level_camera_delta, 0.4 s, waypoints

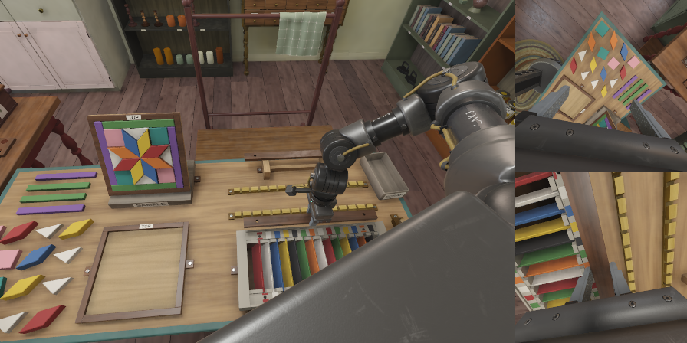R 190 708 358, -1 100 0, -8 0 100, 31. L -683 372 207, 1 100 -1, -55 2 83, 110. Camera 804, 2 80 60, 100 -3 0

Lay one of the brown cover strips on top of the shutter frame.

R516503343500500500469 L500502500500499500500
